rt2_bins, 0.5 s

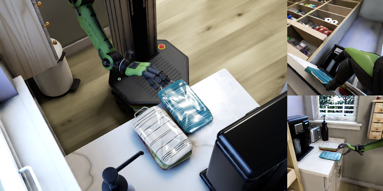R 475 -341 973, 86 18 -49, 47 14 87, 82, tips 15 -2 125, 21 95 127, 4 95 125, -13 96 121. Camera 1041 -864 2149, -41 32 -85, 67 74 -5

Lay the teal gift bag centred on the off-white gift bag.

0 125 125 112 132 124 122 71 128 136 128 128 126 128 128 122 128 128 123 128
